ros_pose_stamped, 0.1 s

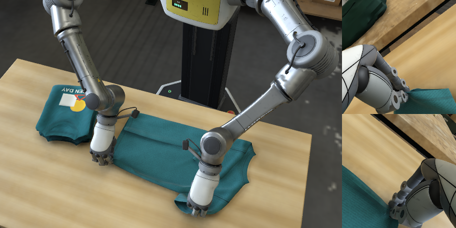R 725 -34 829, 5 1 -100, 99 13 5, 0, tips 16 37 134, 24 49 134, 8 51 135, -11 51 132. L 767 303 866, 5 0 -100, -99 -13 -5, 0, tips 17 -40 133, 25 -49 134, 7 -50 135, -11 -51 131. Base. Camera 1179 422 1908, -54 -26 -80, -43 90 0
right_pose: {position: {x: 0.7252, y: -0.0340, z: 0.8286}, orientation: {x: 0.660, y: 0.751, z: 0.019, w: 0.014}}
right_gripper: {position: 0.0000}
right_thumb: {thumb_x: 0.0163, thumb_y: 0.0365, thumb_z: 0.1337}
right_index: {index_x: 0.0245, index_y: 0.0493, index_z: 0.1341}
right_middle: {middle_x: 0.0080, middle_y: 0.0506, middle_z: 0.1350}
right_ring: {ring_x: -0.0112, ring_y: 0.0512, ring_z: 0.1317}
left_pose: {position: {x: 0.7667, y: 0.3028, z: 0.8664}, orientation: {x: -0.751, y: 0.660, z: -0.016, w: 0.017}}
left_gripper: {position: 0.0000}
left_thumb: {thumb_x: 0.0169, thumb_y: -0.0399, thumb_z: 0.1329}
left_index: {index_x: 0.0248, index_y: -0.0490, index_z: 0.1340}
left_middle: {middle_x: 0.0071, middle_y: -0.0505, middle_z: 0.1351}
left_ring: {ring_x: -0.0111, ring_y: -0.0512, ring_z: 0.1313}
base: {forward: 0.0000, left: 0.0000, turn_left: 0.000}

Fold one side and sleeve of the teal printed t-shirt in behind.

right_pose: {position: {x: 0.7207, y: -0.0338, z: 0.8338}, orientation: {x: 0.660, y: 0.751, z: 0.029, w: 0.023}}
right_thumb: {thumb_x: 0.0213, thumb_y: 0.0764, thumb_z: 0.1137}
right_index: {index_x: 0.0182, index_y: 0.0298, index_z: 0.1238}
right_middle: {middle_x: 0.0048, middle_y: 0.0391, middle_z: 0.1284}
left_pose: {position: {x: 0.7517, y: 0.3014, z: 0.8822}, orientation: {x: -0.750, y: 0.660, z: -0.025, w: 0.026}}
left_thumb: {thumb_x: 0.0208, thumb_y: -0.0754, thumb_z: 0.1148}
left_index: {index_x: 0.0180, index_y: -0.0300, index_z: 0.1239}
left_middle: {middle_x: 0.0055, middle_y: -0.0397, middle_z: 0.1286}
left_ring: {ring_x: -0.0111, ring_y: -0.0511, ring_z: 0.1313}
base: {forward: -0.0001, left: -0.0001, turn_left: 0.000}
